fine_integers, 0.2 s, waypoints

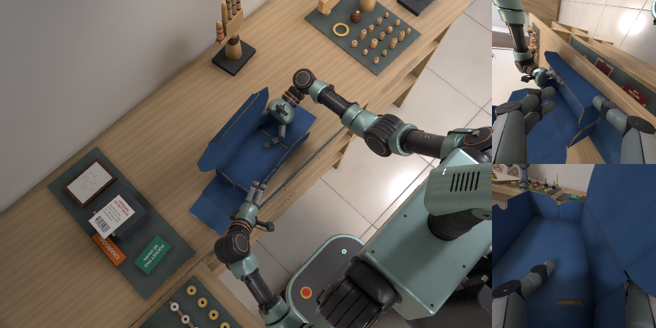R 590 -43 23, 0 91 -41, 97 11 23, 59, tips 0 -36 145, 12 41 146, -12 38 147. L 441 113 89, 34 -76 -55, -22 50 -84, 56, tips 0 37 145, 12 -36 147, -12 -36 146. Base. Camera 158 432 1402, 27 -26 -93, -71 -71 -1
59042,-4347,2302,-13379,-17417,-11207,5858,0,-3600,14452,1151,4118,14617,-1151,3819,14653,44110,11336,8866,-5397,25402,-13743,5593,0,3702,14513,1151,-3590,14669,-1151,-3612,14635,0,0,0

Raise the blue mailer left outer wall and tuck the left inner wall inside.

58764,-4295,754,-13428,-17628,-11252,6079,0,-4009,14545,1152,3798,14620,-1151,3839,14653,44820,16671,8658,-5112,25553,-13896,5669,0,3766,14514,1152,-3669,14665,-1151,-3635,14635,-3,18,1
